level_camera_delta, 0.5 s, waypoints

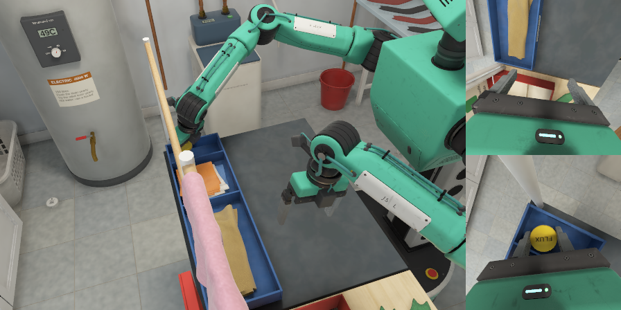R -204 858 888, -27 94 22, 61 -1 79, 51. L 130 689 483, -17 98 -5, 94 18 28, 108. Base. Camera 923, -3 71 70, 100 5 0

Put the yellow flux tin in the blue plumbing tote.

R500528500500500500496 B500500500
